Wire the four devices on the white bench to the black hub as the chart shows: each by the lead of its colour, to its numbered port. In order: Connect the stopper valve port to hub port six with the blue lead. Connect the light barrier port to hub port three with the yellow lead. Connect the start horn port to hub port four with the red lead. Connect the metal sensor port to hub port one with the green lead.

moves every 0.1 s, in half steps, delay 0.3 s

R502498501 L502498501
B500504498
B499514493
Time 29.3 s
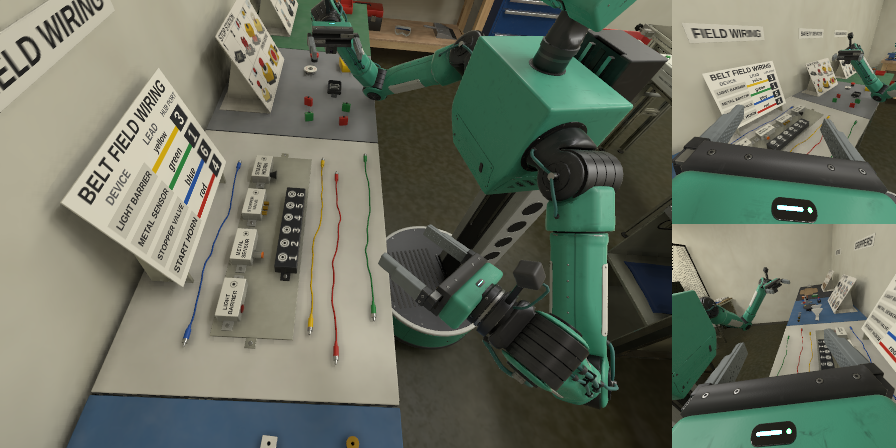C553 R509601464516507402401498484110e554667550 L536603320433507574573524564110e636667288

B498528486
B498541479
B498551474
B497558470
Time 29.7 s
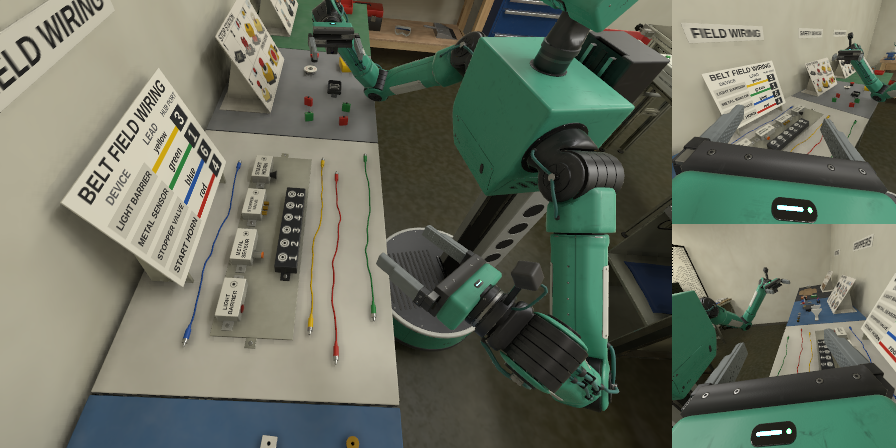C553 R511601462514506401401499486110e558666546 L535602318434507575574524563110e634667283

B497562468
L504498501 B498562468
B498558470
B497552474
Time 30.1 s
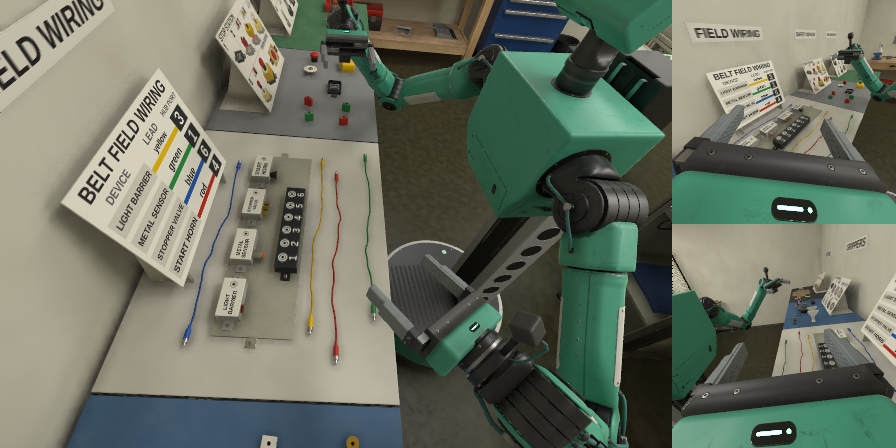C553 R518601450507507400400499493110e568666534 L531603305440507580578524557110e629667267

R503500505 B498542479
B498529485
B499516491
hold
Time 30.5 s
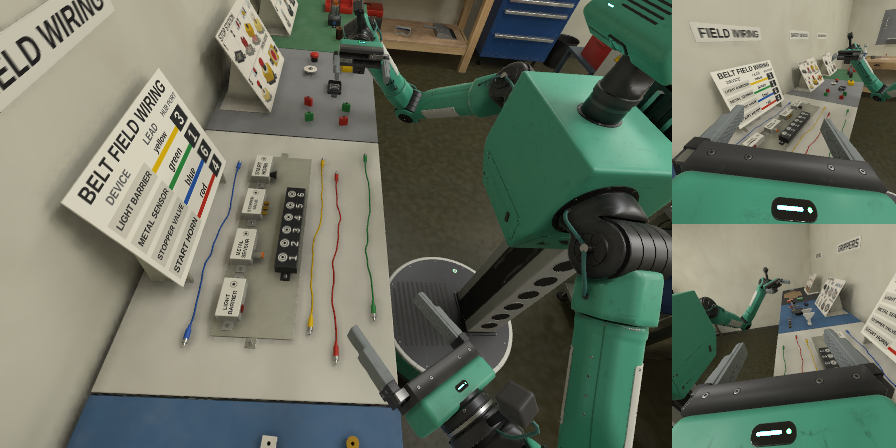C553 R525600435498507400400499502110e585667513 L525603289447506585583524550110e618667240

hold
hold
hold
R503498497
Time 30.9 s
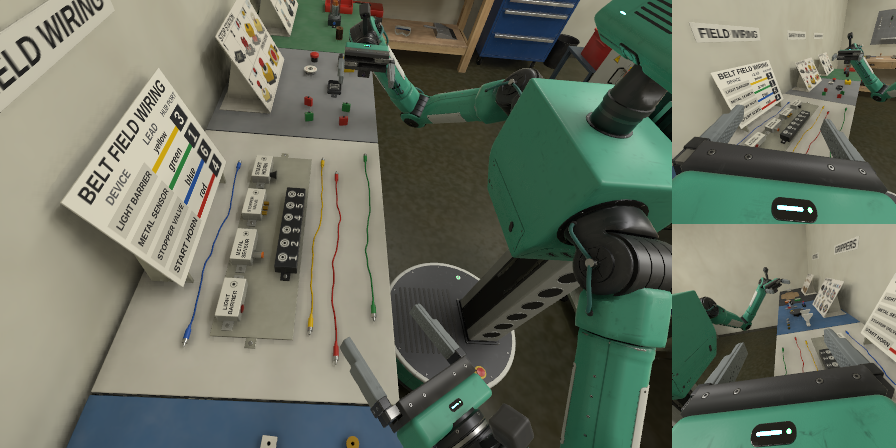C553 R526601434496507400400499503110e587667510 L524603289449507586584524549110e616667237

L502498501
L497498503499498502500
L489498503496496505500
L481500500493494508500
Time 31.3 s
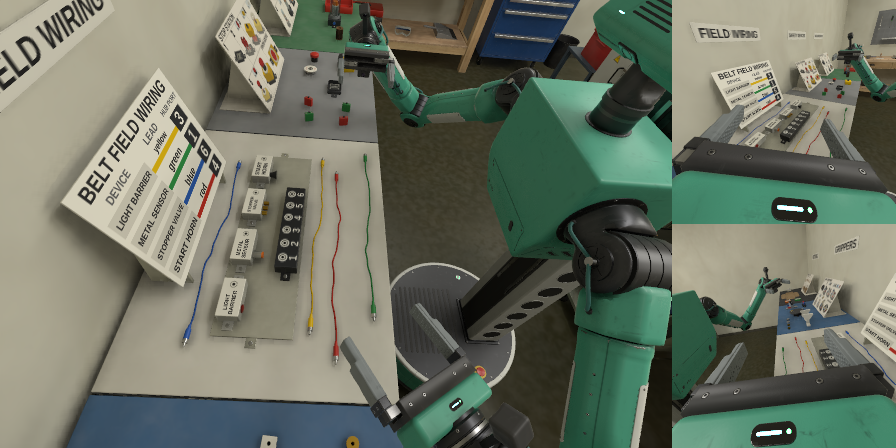C553 R526601434497507400400499503110e587667510 L524603288449507586584524549110e616667237

L473502498492492512500
L465502497491488516500
L457500496487484519500
L449502496482482522500
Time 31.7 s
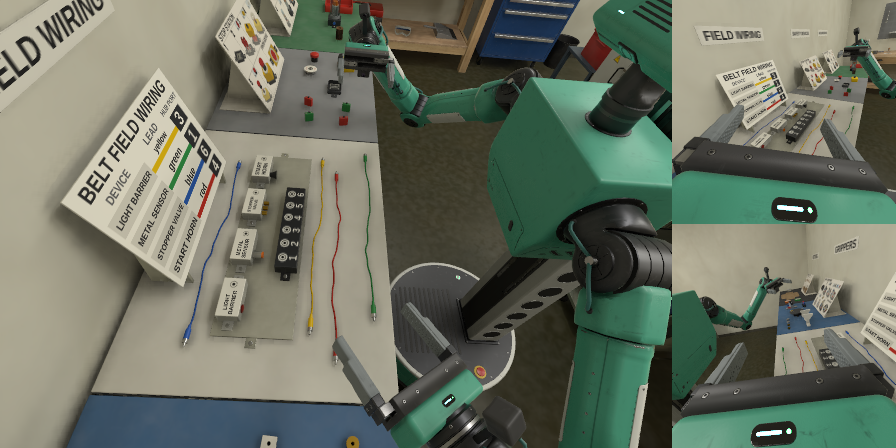C553 R526601434497507400400499503110e587667510 L520603288445507583580531551110e614666237

L445502495479482525500
L439500493476480528500
L434498491472476533500
L431496492469476536500e475492500
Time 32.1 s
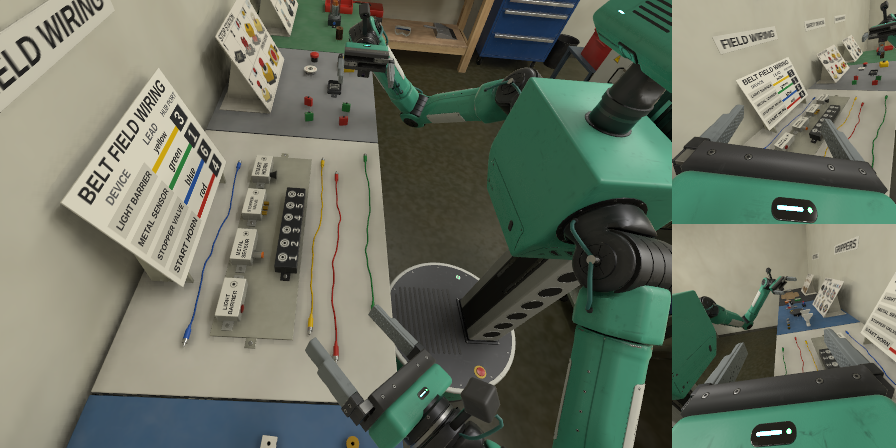C553 R526601434497507400400499503110e587667510 L510604287436507576570546555110e611666237

L431492492463474541500e473488499
L431488492457474543500e470486501
L430482494451472547500e465486503
L433476499446472550500e463486503
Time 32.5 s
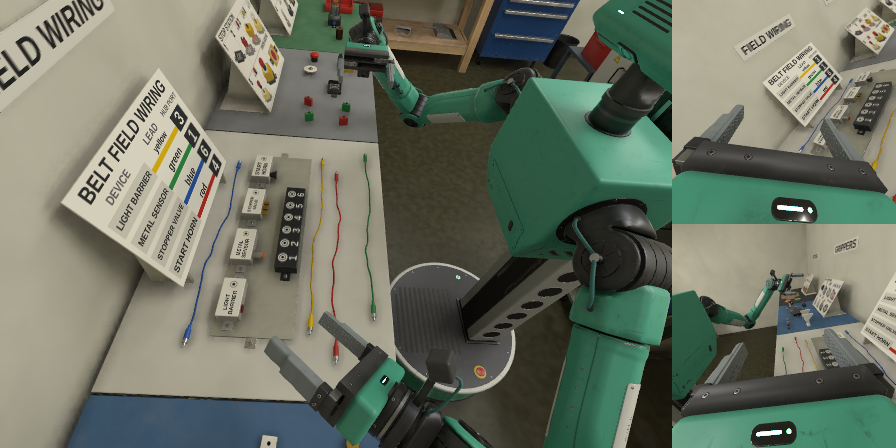C553 R526601434497507400400499503110e587667510 L494603285421503561542575551110e605664237

L440472503441472552500e463486503
L446466510436472555500e463482503
L452458518430472559500e461480504
L463454530425474562500e461478504
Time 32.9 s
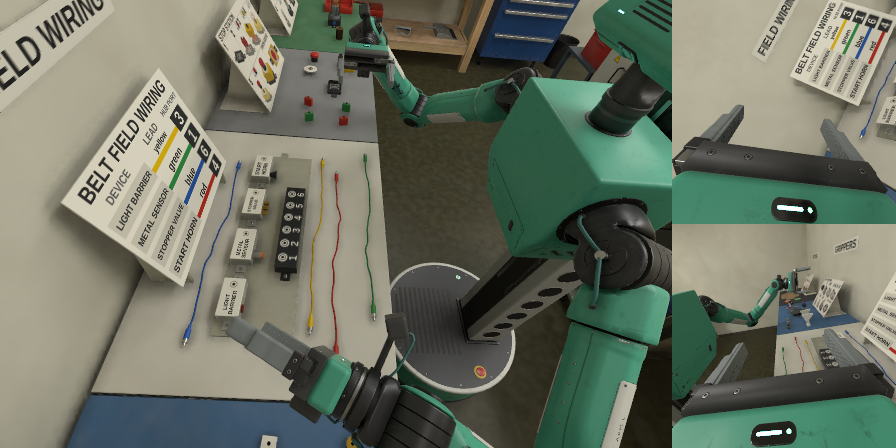C553 R526601434497507400400499503110e587667510 L481600285412495547508596526110e599662238

L472454541420476564500e463478505
L481454557416478569500e463474503
L493456573411478572500e461472504
L503464585409480573500
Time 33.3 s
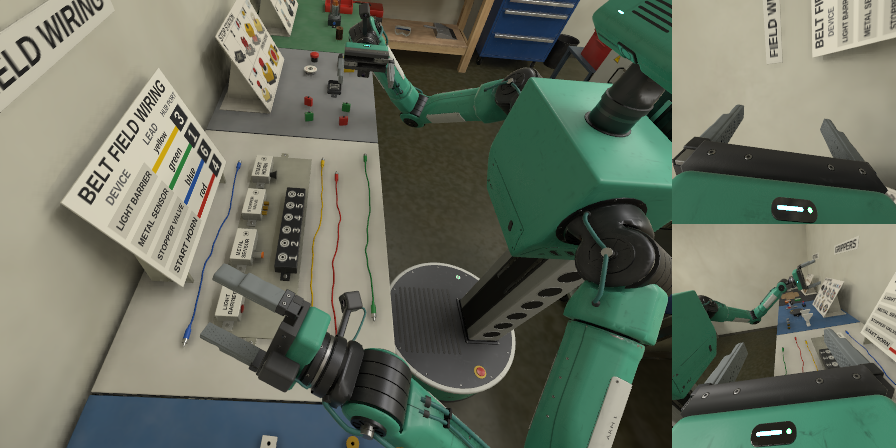C553 R526601434497507400400499503110e587667510 L471592290410476537465590473110e592657238

L516476600407484577500
L524492611404488580500
L533514618402492581500
L540536621403496584500
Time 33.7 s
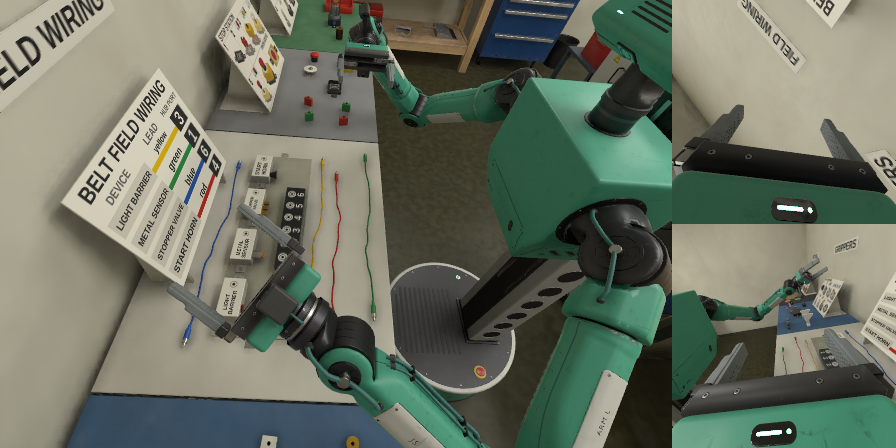C553 R526601434497507400400499503110e587667510 L470583309425455549440516422110e582650239

L543562617403502584500e469464505
L546588610403508584500e472462503
L547612593401514583500e474458502
L546632572402520581500e477456501
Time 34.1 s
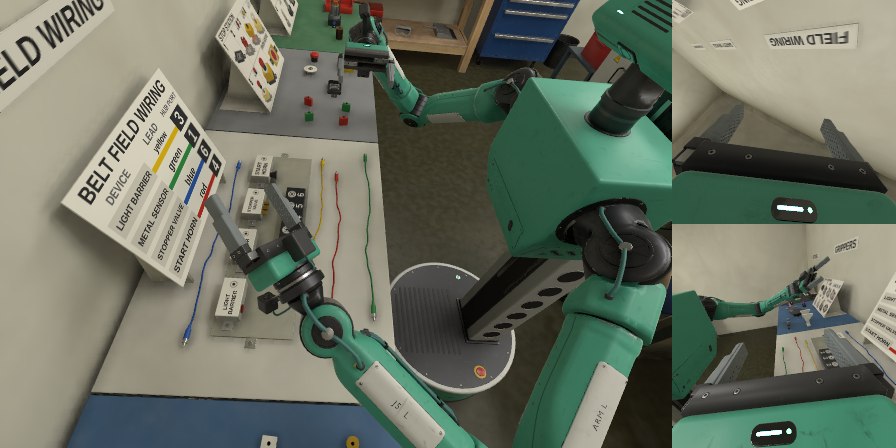C553 R526601434497507400400499503110e587667510 L476589331447458574457438435110e577643239

L541652547402528579500e479454499
L537662521404536576500e479454501
L534654507406542574500e472456510
L532628519412552581500e456456524
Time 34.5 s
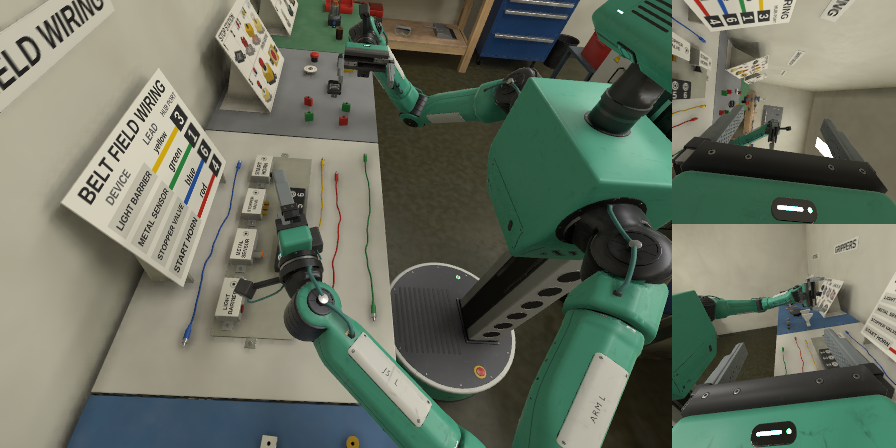C553 R526601434497507400400499503110e587667510 L486614349473496596508400498110e572635239

L529594539419564585500e438454543
L521572545423574586500e429452555
L508556532425574581500e433448558
L497544516426574577500e442446555
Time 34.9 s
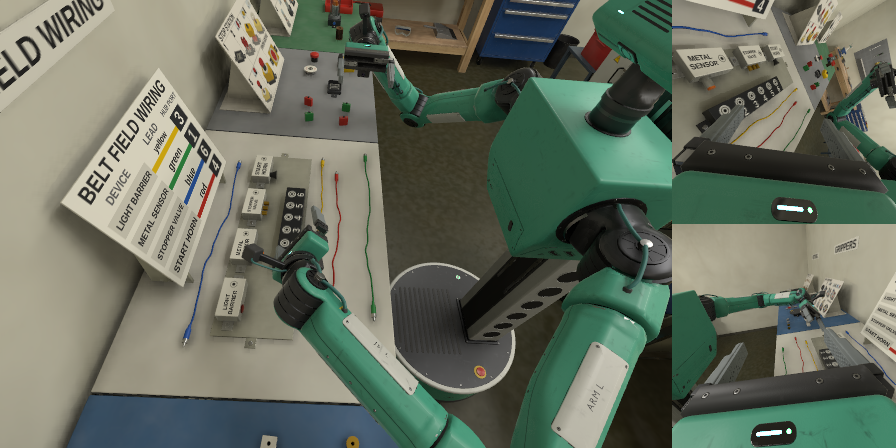C553 R526601434497507400400499503110e587667510 L493647355493553584576448540110e563624243

L485532501428574573500e448442555
L475522481427570562500e456436551
L469512452428554546500e470428541
L470506425434534527500e482432530
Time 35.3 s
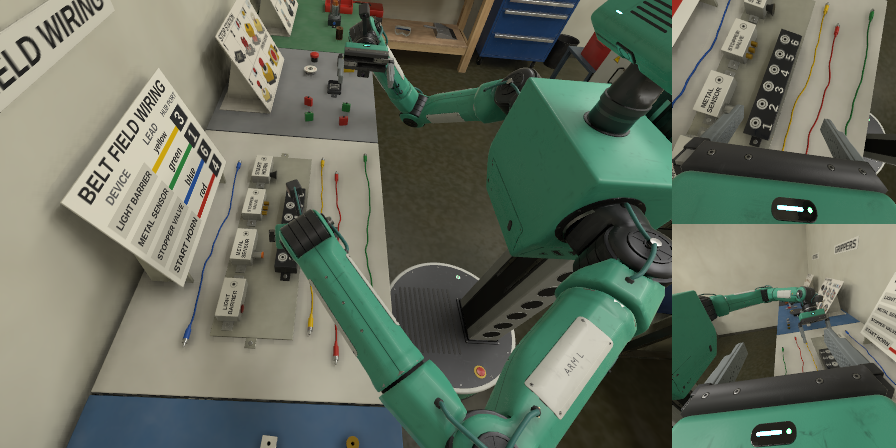C553 R526601434497507400400499503110e587667510 L493657359491583555600507505110e553616252

L472498407442518517500e494434517
L474490401446510510500e501436511
L479482405451506507500e499446515
L481476412454504506500e503450511
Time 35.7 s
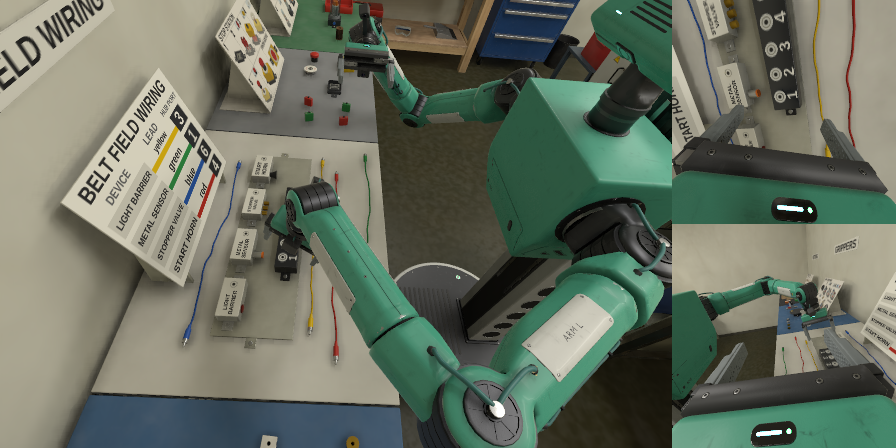C553 R526601434497507400400499503110e587667510 L486660348477596514588527461110e547601260

L484472415458504505500e506454508
L488470422463502505500e506458508
L490468427467500504500e506464508
L491468438472500501500e503468509
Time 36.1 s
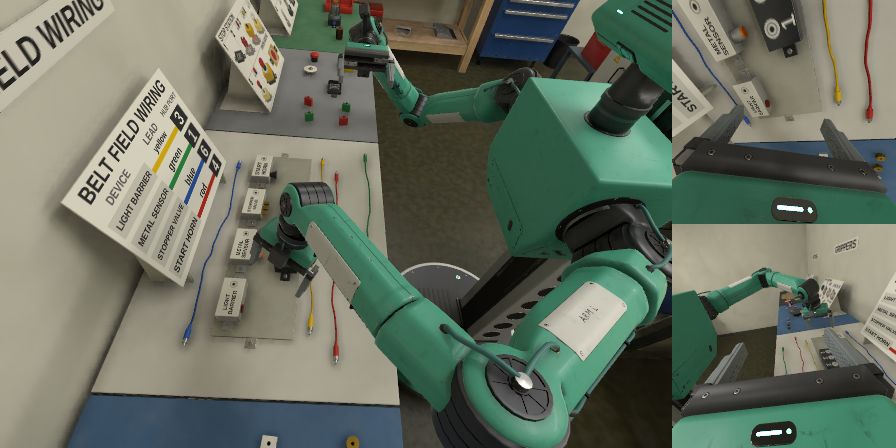C553 R526601434497507400400499503110e587667510 L481656328471594482584516448110e548589262

L494472448477500501500e504474508
L497476459480498502500e502480507
L498480468485498501500e502484507
L499484477489500501500
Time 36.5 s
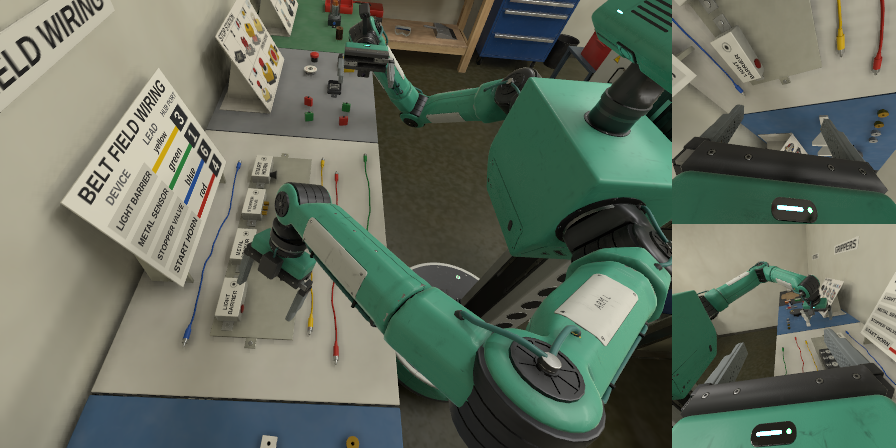C553 R526601434497507400400499503110e587667510 L478649314469587461583505445110e550581263

L502490486494500500500
hold
hold
hold
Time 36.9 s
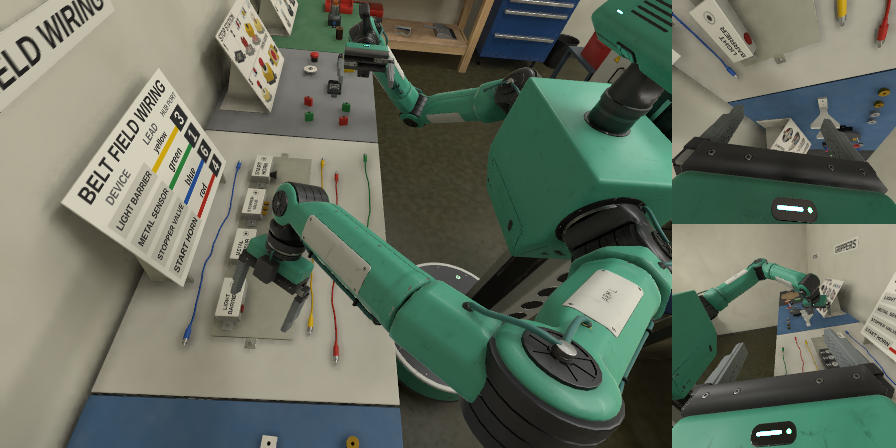C553 R526601434497507400400499503110e587667510 L477646308468582453583500445110e551576263

hold
hold
L503496499
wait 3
R498502499504500501460 L500500500500500500460
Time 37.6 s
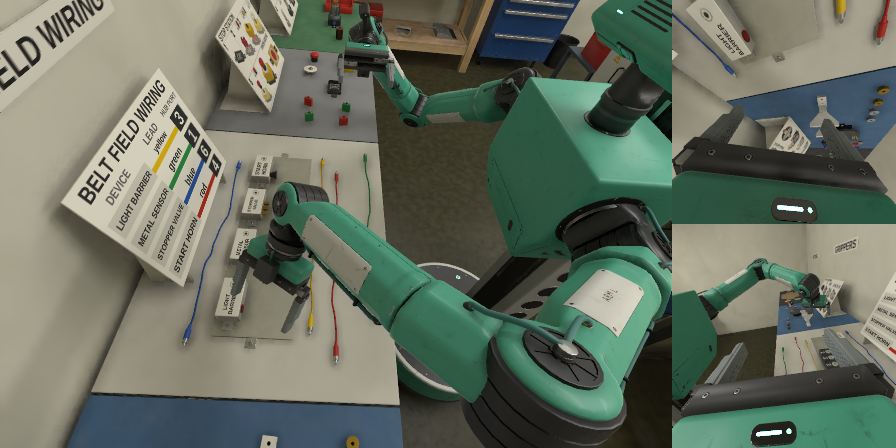C553 R526601434497507400400499503110e587667510 L477646307468582452583500445110e551576263

R492508497508498503460 L498502499500500500460
R482518496515496505460 L492506499500500500460
R472526497522494509460 L485508499500500500460
R463534496530494512468 L482510498500500500462
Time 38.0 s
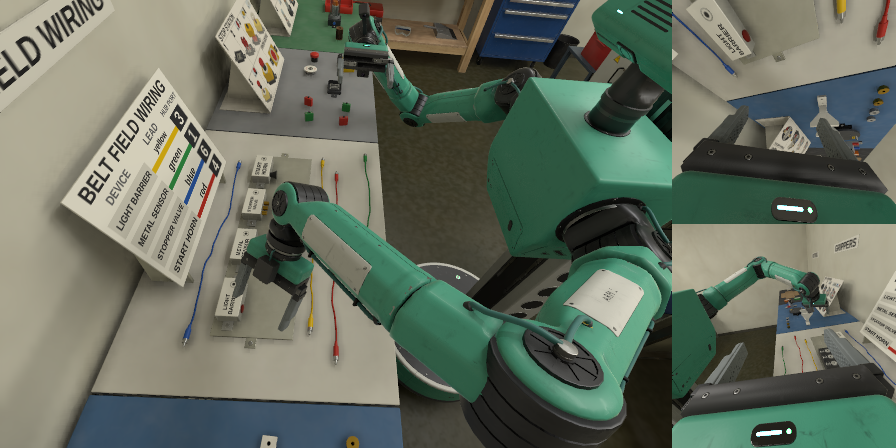C553 R526601434497508400400498503100e587666510 L477646308469582452583500445087e551576263

R460540495534492513500 L479510499
R458542494534492513500 L477510499
R457540496534492513500 L477510501
R456540498535492514500 L477512499
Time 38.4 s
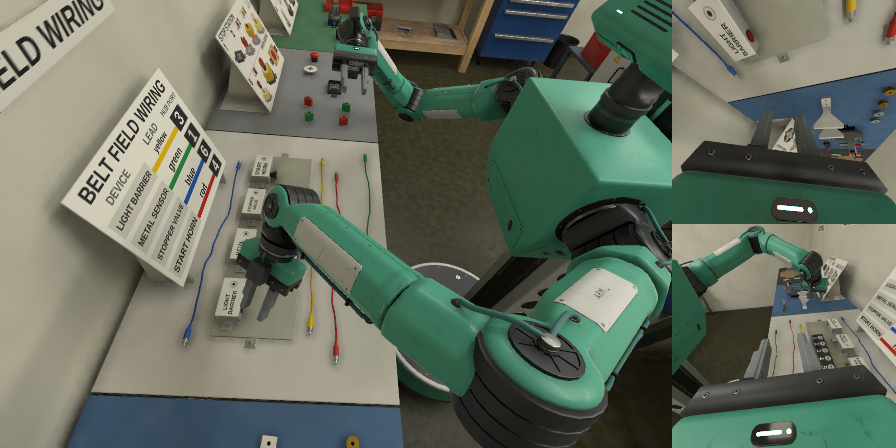C553 R519608434500526403400491498038e581661511 L474648307469582452584500445031e549578265

R456540498535492514500 L477510499
R454540498535494514500 L479510499
R456540498534494513500 L479510499
R456540498534492513500 L479512499
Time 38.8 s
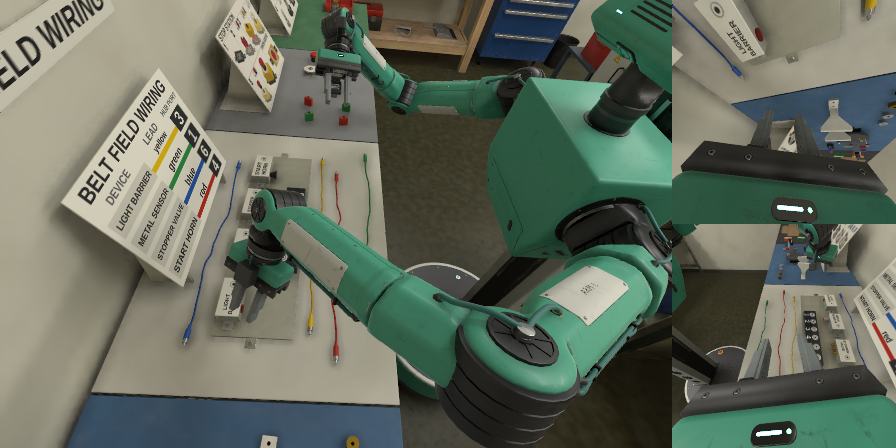C553 R509617434502549413402483488038e573654509 L468651308469582452583499445031e547580268

R456538498534492513500e465464484 L479512499
R454536500535492514500e469454492 L477510499
R456536500535494516500e470456490 L477510499
R456536500533494515500e473454491 L479510501
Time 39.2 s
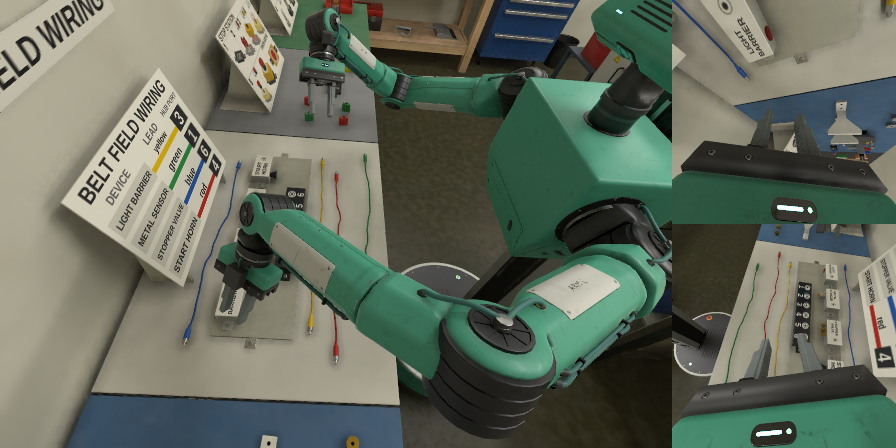C553 R497627434501571430405478477038e563645505 L462654308469582452583500445031e544583271

R454538500534492513500e473456487 L479510501499500502500
R453536503535492514500 L477510499
R453536501535492514500 L477512499
R453534501533492515500 L477512499
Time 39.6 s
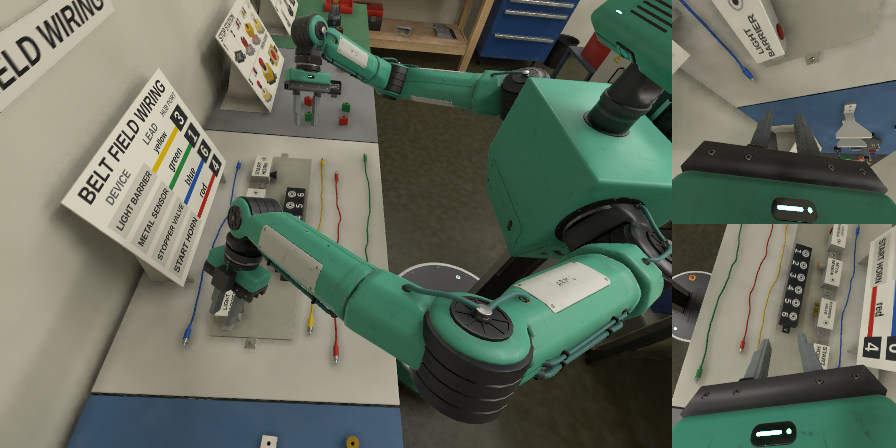C553 R488635434497585447408476468038e559638504 L458656308469582452584500445031e542584274

R453534501533492515500 L479510501
R453534501535494516500 L479510501
R453534501534494513500 L479510499
R453532501534492513500 L479510499
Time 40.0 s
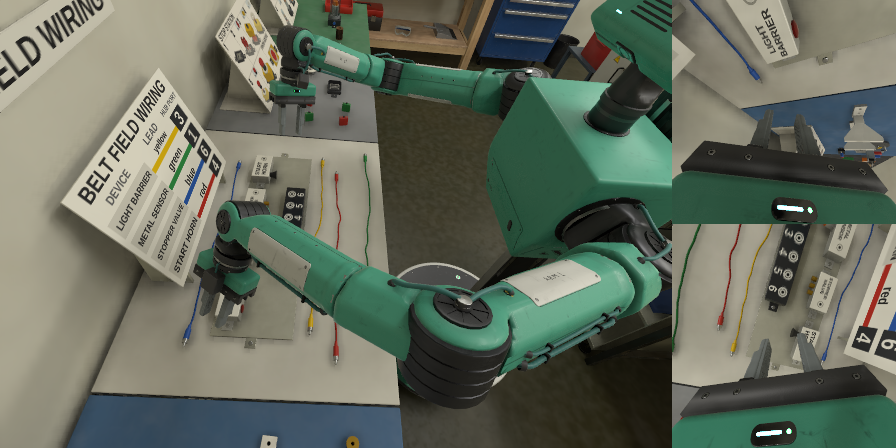C553 R476644435490596472414478455038e551630498 L452659308469582452584500445031e539588278

R453532501533492515500 L479510501
R453532501535492516500 L479512501
R453532501535492514500 L477512499
R453530501533492515500 L477510499
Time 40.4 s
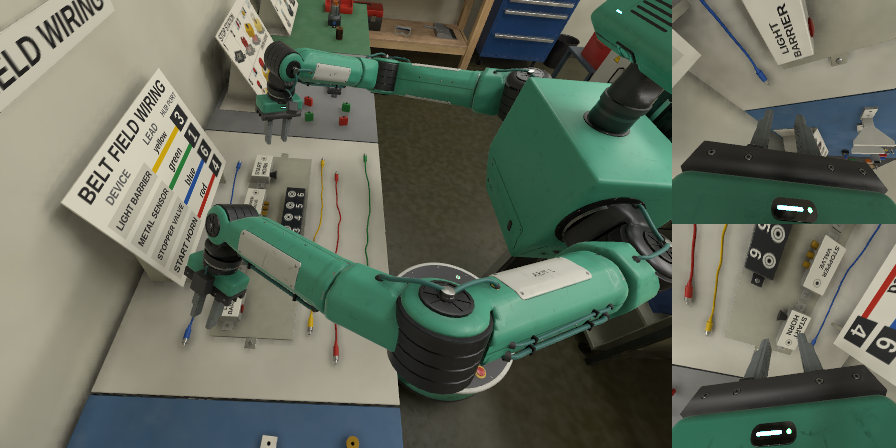C553 R466652436482598496418482445038e546627491 L447662308469582452584500445031e537591282

R453530501533492515500 L479510499
R453530501533492515500 L479510501
R454528500533492515500 L479508501
R458526499530494512500 L481508500
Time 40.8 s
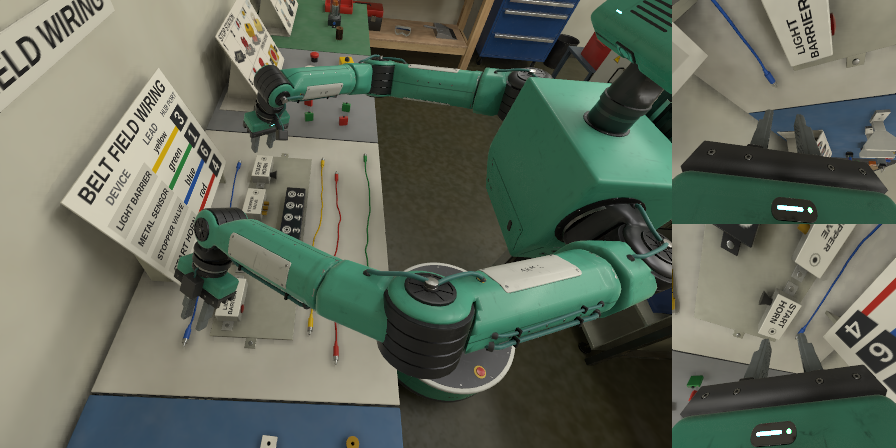C553 R455659437472594519423490437038e542625483 L441665308469582452584500445031e535594286

R465522499526494511500 L485508501
R475514500518496508500e490510465 L489504501
R487506500511498506500 L494500500
R496502501505498504500
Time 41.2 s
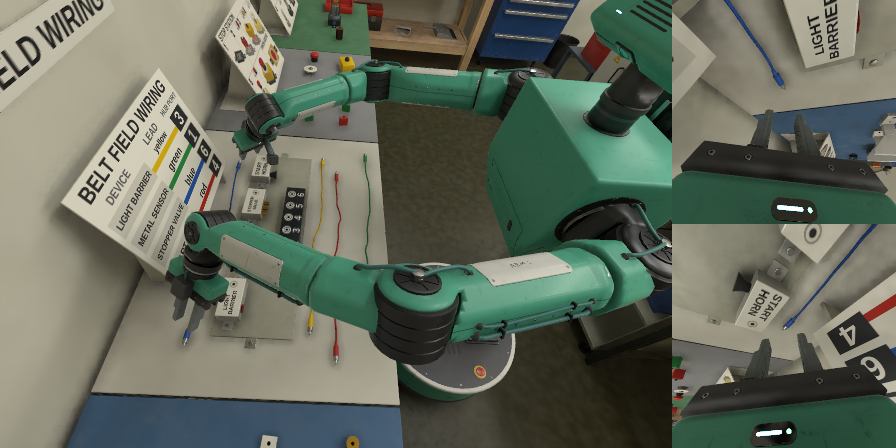C553 R446664437464586536426498432038e539624476 L437667308469582452584500445031e534597290

R500500500 L502498501
hold
hold
hold
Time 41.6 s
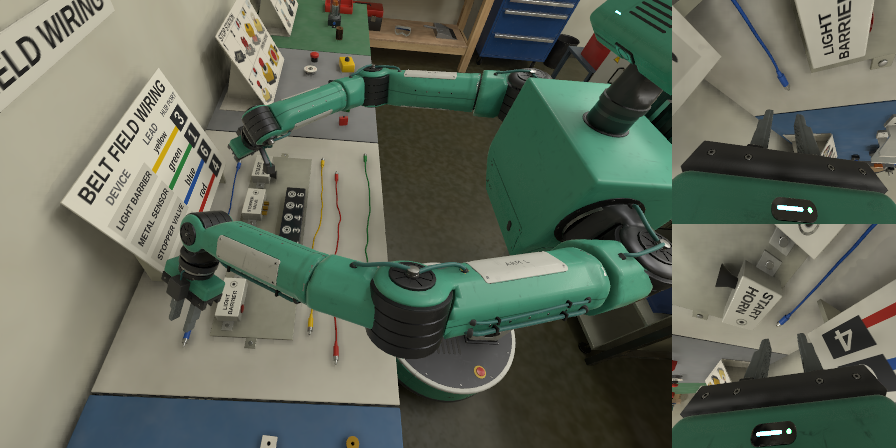C553 R443666437460582542428500431038e537625472 L435668308468582452584500445031e533598292

hold
R504496499
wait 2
R504498501
hold
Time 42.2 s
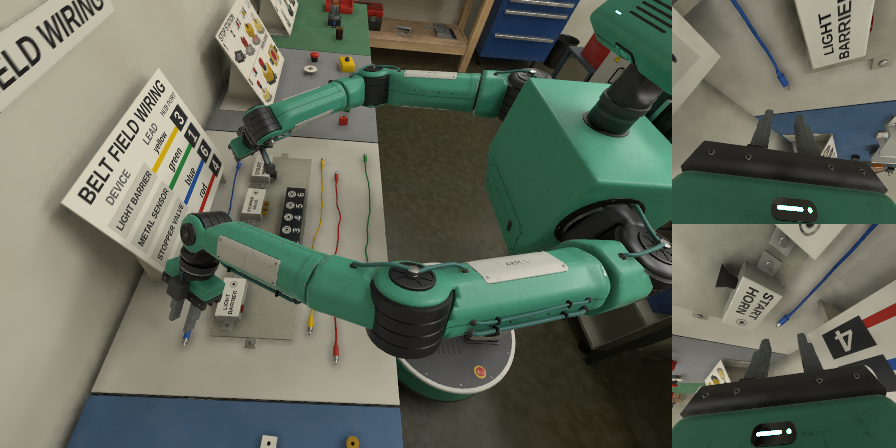C553 R443666437460582541428500431038e538625472 L435668308468582452584500445031e533598292

hold
L502506501
L500516500
L496534499500498500500
L492546499500496500500
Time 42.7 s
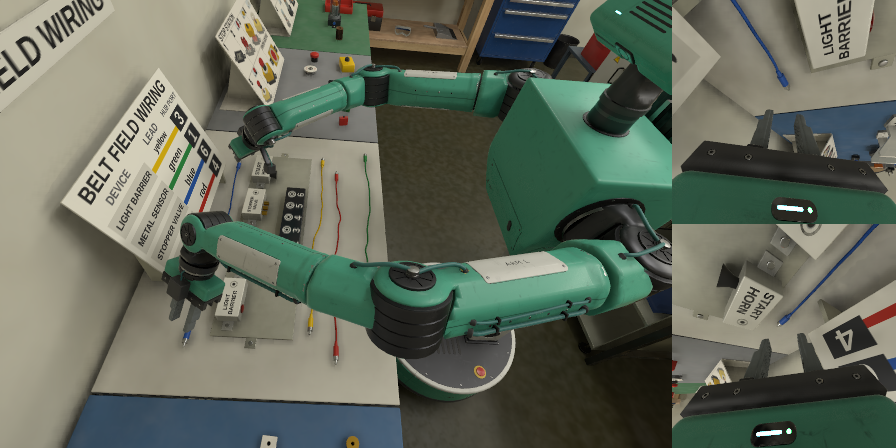C553 R443666437460582541428500431038e538625472 L435668308468582452584500445031e533598292

L494548500
L496542501
L501532498
L503524499
